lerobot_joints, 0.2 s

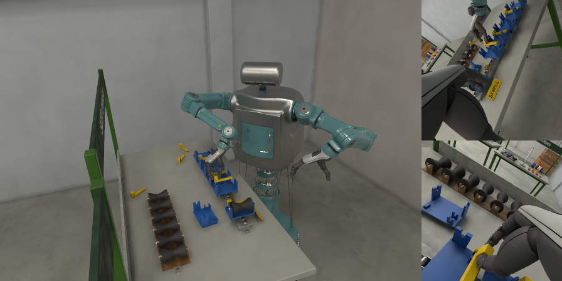R joints 114 10 -113 105 61 -82 140, 525 -18 107, 16 20 -97, 82 -57 2, 6, tips 17 31 124, 16 59 126, 7 45 63. L joints 56 75 -26 94 112 -91 -51, 437 400 191, 0 0 -100, -34 94 0, 96, tips 15 22 118, 21 -115 119, 5 -115 120. Torso joints 277. Base. Camera 1491 703 849, -72 -55 -42, -59 81 -5
{"right_j1.pos": 114.2, "right_j2.pos": 10.1, "right_j3.pos": -113.4, "right_j4.pos": 104.7, "right_j5.pos": 61.4, "right_j6.pos": -81.8, "right_j7.pos": 140.3, "right_grip.pos": 6, "right_thumb_x.pos": 16.9, "right_thumb_y.pos": 31.5, "right_thumb_z.pos": 124.0, "right_index_x.pos": 16.1, "right_index_y.pos": 59.1, "right_index_z.pos": 125.7, "right_middle_x.pos": 6.9, "right_middle_y.pos": 44.9, "right_middle_z.pos": 62.8, "left_j1.pos": 55.7, "left_j2.pos": 74.9, "left_j3.pos": -25.6, "left_j4.pos": 94.5, "left_j5.pos": 111.6, "left_j6.pos": -91.3, "left_j7.pos": -51.5, "left_grip.pos": 100, "left_thumb_x.pos": 15.4, "left_thumb_y.pos": 21.5, "left_thumb_z.pos": 118.0, "left_index_x.pos": 21.1, "left_index_y.pos": -115.0, "left_index_z.pos": 118.7, "left_middle_x.pos": 4.5, "left_middle_y.pos": -115.0, "left_middle_z.pos": 120.0, "t1.pos": 276.8, "forward.pos": 0.0, "left.pos": 0.0, "turn_left.pos": 0.0}

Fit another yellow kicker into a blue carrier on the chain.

{"right_j1.pos": 113.9, "right_j2.pos": 10.2, "right_j3.pos": -113.7, "right_j4.pos": 104.9, "right_j5.pos": 61.0, "right_j6.pos": -81.8, "right_j7.pos": 140.7, "right_grip.pos": 0, "right_thumb_x.pos": 18.5, "right_thumb_y.pos": 44.4, "right_thumb_z.pos": 119.9, "right_index_x.pos": 17.9, "right_index_y.pos": 46.8, "right_index_z.pos": 121.3, "right_middle_x.pos": 6.8, "right_middle_y.pos": 44.9, "right_middle_z.pos": 62.6, "left_j1.pos": 55.7, "left_j2.pos": 74.9, "left_j3.pos": -25.5, "left_j4.pos": 94.5, "left_j5.pos": 111.6, "left_j6.pos": -91.2, "left_j7.pos": -51.5, "left_grip.pos": 100, "left_thumb_x.pos": 15.7, "left_thumb_y.pos": 21.6, "left_thumb_z.pos": 117.9, "left_index_x.pos": 21.1, "left_index_y.pos": -114.9, "left_index_z.pos": 118.8, "left_middle_x.pos": 4.5, "left_middle_y.pos": -115.0, "left_middle_z.pos": 120.0, "t1.pos": 276.8, "forward.pos": 0.1, "left.pos": -0.1, "turn_left.pos": 0.0}
